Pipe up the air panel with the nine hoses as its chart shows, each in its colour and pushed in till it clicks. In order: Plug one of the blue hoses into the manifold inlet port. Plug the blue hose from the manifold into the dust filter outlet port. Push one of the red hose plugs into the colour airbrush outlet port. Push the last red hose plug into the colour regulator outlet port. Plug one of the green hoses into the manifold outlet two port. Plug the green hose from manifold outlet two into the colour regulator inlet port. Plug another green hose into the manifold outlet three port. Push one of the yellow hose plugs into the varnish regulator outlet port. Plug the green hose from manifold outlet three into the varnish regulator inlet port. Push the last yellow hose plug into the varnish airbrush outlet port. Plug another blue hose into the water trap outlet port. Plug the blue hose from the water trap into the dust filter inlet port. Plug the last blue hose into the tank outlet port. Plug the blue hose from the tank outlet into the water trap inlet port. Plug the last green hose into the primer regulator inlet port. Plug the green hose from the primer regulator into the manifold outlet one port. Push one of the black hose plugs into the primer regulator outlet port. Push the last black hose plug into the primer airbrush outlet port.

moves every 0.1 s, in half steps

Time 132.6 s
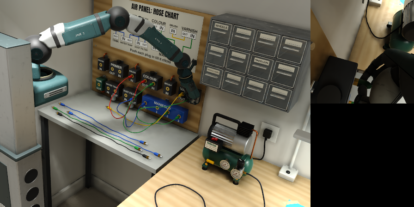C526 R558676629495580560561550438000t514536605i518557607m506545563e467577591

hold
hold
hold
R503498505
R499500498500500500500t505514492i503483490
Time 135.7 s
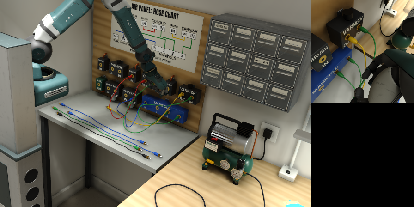C526 R514671631487585550587534465011t517529606i518566607m506543574e446548590

R397508564495460486500
R397508564495458486500
R397508564495456486500
R396508566495456486500
R394510566497456487500
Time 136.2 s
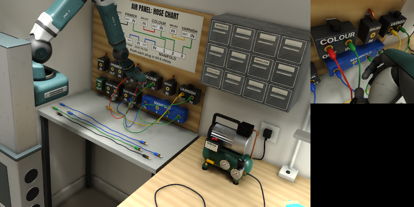C526 R486674647481590539598520502011t517529606i518566607m506543574e436544598

R394510566498456485500
R392508565498454485500
R391508565498452485500
R392510565500452484500
R395518564500454484500
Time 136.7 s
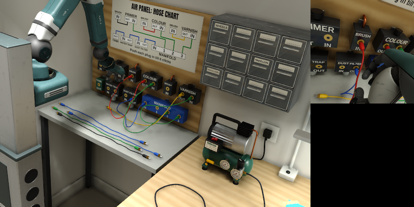C526 R458677663481594529590505544011t517529606i518566607m506543574e427543608

R410534560502460486500
R457568549502478492500
R505598538
R529612530500502500500
R533610525500504500500
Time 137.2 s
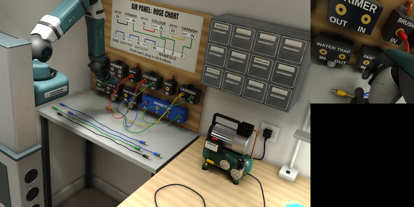C526 R454699673482595526583500556011t517528606i518566607m506543574e431561626

R528602520502504500500
R525590515502504500500
R517574506
R508556500
R504530499
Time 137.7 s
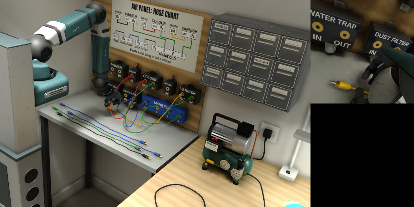C526 R457720676483595526584500554011t517528606i518566607m506543574e438582634

hold
hold
R500500498
R500504502
R492514515500496500500
R485524525500494500500
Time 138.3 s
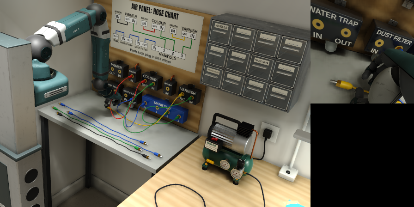C526 R457721677482595527584500555011t517528606i518566607m506543574e438585635

R485528525500494500500
R489528520500496500500
R493526511
R497522503500498500500
R498512501
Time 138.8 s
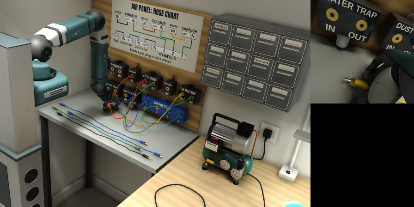C526 R454728682482595526582500558011t517528606i518566607m506543574e436592638

R500504500
hold
Rt500504501i500495501
hold
Rt500504500
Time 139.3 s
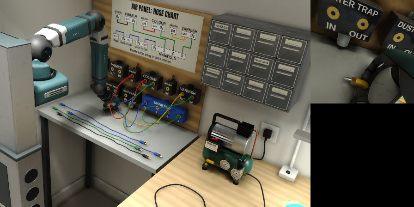C526 R454729682482595526581500558007t517531606i518563608m506543574e436593638

Ri501495500
Rt500502500i501494500
Rt500502500
Rt500499499i500499499
Rt500502498i500497497m500500498
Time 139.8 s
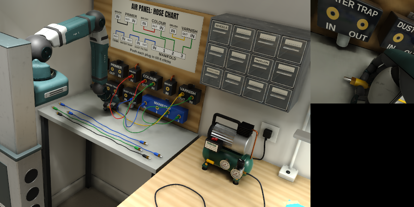C526 R455729682482595526581500558003t517533607i519558608m506543574e436593638

Rt501505497i501495496m500500497
Rt501506497m500500497
Rt501505498i501495498m500500497
Rt500502500i500497500m500500497
Rm500500497
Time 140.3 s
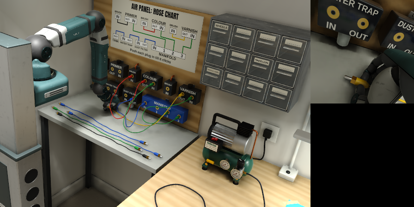C526 R454729682482595526581500558002t518534606i519558607m506543570e436593638

Rm500500497
Rm500500497
R499494498t500504498i501495498m500500497
R494466492t500505497m500500497
R487438480500502502500t500504498m500501498
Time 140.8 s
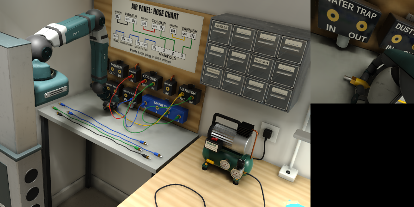C526 R454726681482595526581500558002t518534606i518558608m506543565e436589638

R473434454498506508500t500502499i501497499
R461448428497512512500i501496498
R452464411497514514500t500503498m500501499
R447476402496516516500t500504498i501495497
R449482394493520519500t500505498i501494497
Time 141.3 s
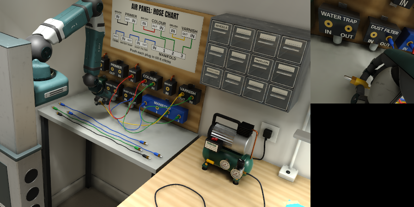C526 R443713661475593526587510549003t518534606i519558608m506545563e434574632

R455482392489522520500t500506497i501492496
R469482389484524521500t501507497
R484482386480528524500
R504480386475534525500
R524478389473538526500
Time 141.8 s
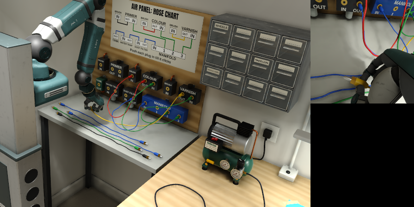C526 R436707631463591520592533522002t518534606i519557608m506545563e440564622

R545476396475540527500
R562470402480544524500
R579462417490542514500
R593454433498538501500
R603450452504530491500
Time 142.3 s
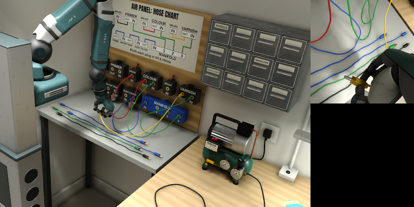C526 R453698608457587525586548482002t518534606i519557608m506545563e447551596

R607448468507524481500
R609446478508518475500
R609444486509514471500
R605446494509514471500
R604452506509514480500
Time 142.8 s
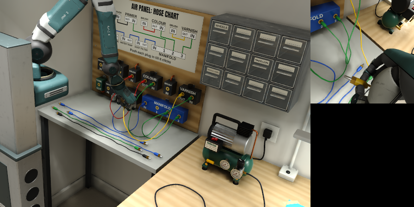C526 R482683604482591539590530470002t518534606i519557608m506545563e442542583

R599466532511518497500
R592478559511524515500t500506497i501493497
R585488578510528527500t500507497
R581492587506532533500
R577492588504534534500
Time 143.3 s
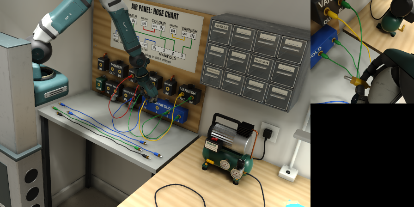C526 R507677621480584550575546453002t518534606i518557608m506545563e447548588

R571494584500532531500
R558498573499520520500
R544500561500508508500
R535502548500500502500
R527504540
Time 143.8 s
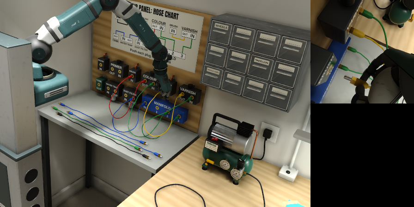C526 R522676640474581553558557441002t518534606i518557608m506545563e455561598

R515502522500498500500
R504500507t500506497
Rt500505498i501494497
Rt500503499i501496498
Rm500500501
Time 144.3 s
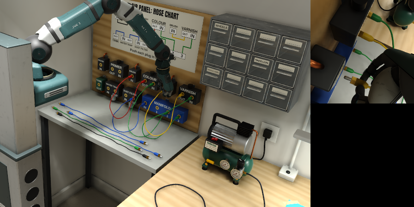C526 R524677643474581553558557442003t517534606i518557608m506545563e456563599

hold
Rm500499502
hold
hold
R503498503500502500500
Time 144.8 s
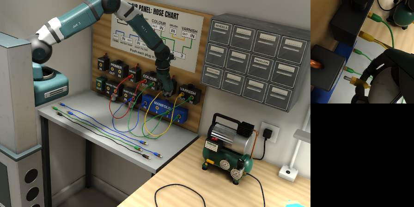C526 R524677643474581553558557442003t517534607i519557608m506544565e456563599

R508496508502504499500
R510498511
R508498510
R504500507
hold
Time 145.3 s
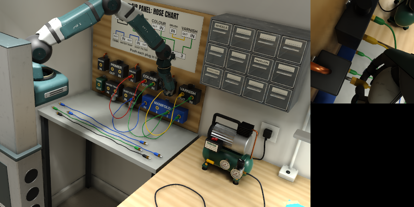C526 R526676645475581554558557441003t517534607i519558608m506544565e456564600

R500500500
hold
hold
R501500502t501507497i501493496
Rt501510495i502490494
R503500505500498500500t501511494i502489494m500501499
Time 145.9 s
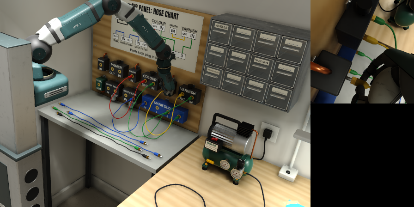C526 R526676645475581554558557442002t517534606i519557608m506544565e457564600

Rt502513493i503487492
Rt502515492i503485491m500501498
R503498505t503517491i504483490
R508498510t503519489i504482488
R512500518t503521487i504480486
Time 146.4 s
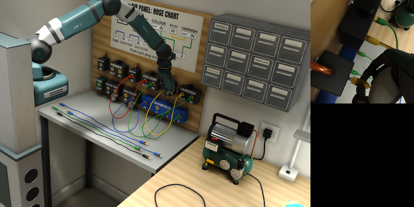C526 R526676647475581554558557442001t517535606i519557607m506545563e457565600

R516500525
R518498527500502500500
R514498524
hold
hold
hold
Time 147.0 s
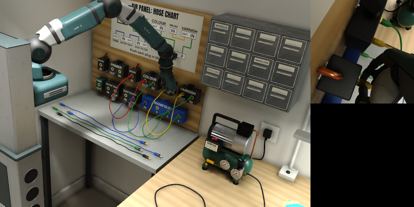C526 R528676649475580554557557441000t513536605i519557607m506545563e458568602

R503498505
R499500498t506515492i503484490
R499500498500500500500t502505497i501494497
Rt499499500i500501500
Rt498497501i500503500
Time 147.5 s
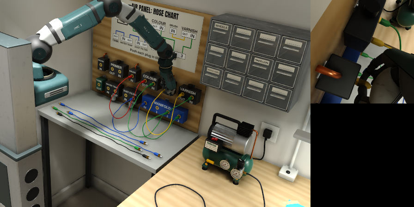C526 R528676649476580554557557441002t514536605i519559608m506545563e457566602

Rt499495501i500504499
Rt502494500i499505499m500499505
Rt504496500i499505500m500498507
Rt504499501i499502501m500498507
Rm500500506
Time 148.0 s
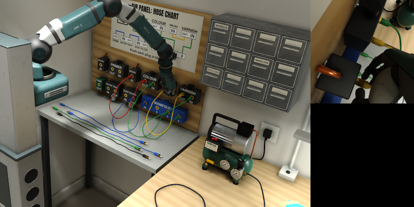C526 R528676649475580554557557441010t516529606i518565608m506543569e457567602

Rm500500504
Rt501500500m500500503
hold
hold
R504480483500502500500t500499500i500501500
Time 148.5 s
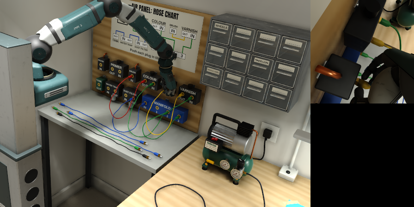C526 R528676648475580554557557441009t517530607i518564608m506543574e457567602

R501462465500506500500
R474464448
R439478447501500496500t500499500
R411498475502490490500
R395516508503478486500
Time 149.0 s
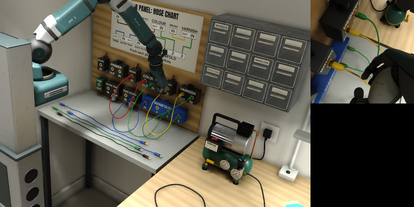C526 R514671639478581555562555444011t517528606i518565608m506543574e449553595

R388524527504472484500
R388528533504470484500
R388528533506468485500
R388530535506468485500
R389530538506468485500
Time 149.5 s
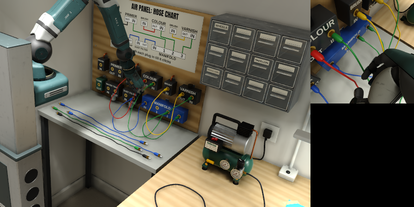C526 R483678647475581552583546468011t517528607i518565608m506543574e438546600

R389532538506466485500
R387532537508464485500
R387532539508464484500
R387532539510462484500
R385532539510462486500
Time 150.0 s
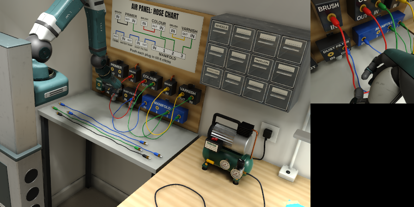C526 R453687656470582549594533502011t517528607i518565608m506543574e431549612

R385532539510460486500
R385532539510460486500
R385534539512460486500
R385538539514458487500
R387542539514458487500
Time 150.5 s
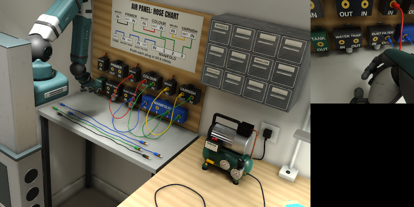C526 R423697666464582544589518541011t517528607i518565608m506543574e421560631

R389546538513460489500
R390550536513462489500
R395554533515462489500
R406558530515468491500
R424560524512474495500
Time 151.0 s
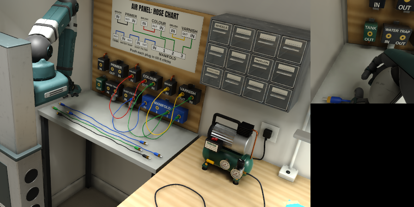C526 R398709673458581540573503568011t517528607i518565608m506543574e404581647

R451560514507484498500
R478552507502492499500
R493532504
hold
hold
hold
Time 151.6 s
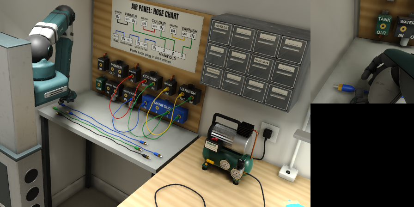C526 R391720675457581539567500574011t517528607i518565608m506543574e399593651

R489512512500498500500
R478524521500494500500
R475528525500494500500
R480528522500496500500
R489526512
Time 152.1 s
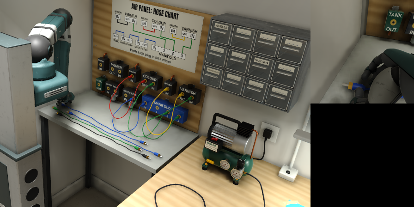C526 R387725680455581538564500577011t517528607i518565608m506543574e395598652

R495522505500498500500
R498514500
hold
hold
Rt500505500i500495500
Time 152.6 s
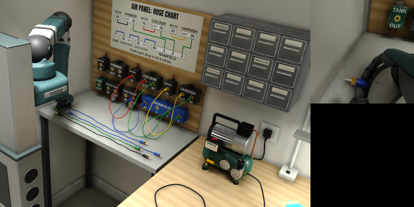C526 R386728681454581537563500577011t518528606i518565608m506543574e394601652

hold
Ri500495500
Ri501495500
Ri501495500
Rt500498500i500499500
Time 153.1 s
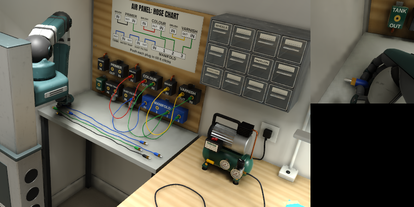C526 R386728681454581537563500577003t518533607i519559608m506543574e394601652

Rt500502498i500497498
Rt501505498i501494497m500500497
Rt500507497i501492496
Rt500504498i501495498m500500497
Rt500503499i501497499m500500497
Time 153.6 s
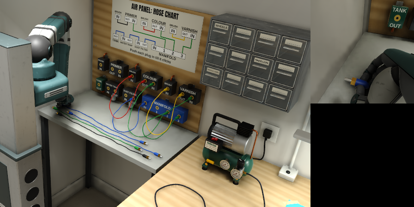C526 R386728681454581537563500577002t518533606i519557607m507543571e394601652

Rm500500497
Ri500497499m500500497
R503496503500502502500m500500497
R518474509498510508500
R535448517495520513500
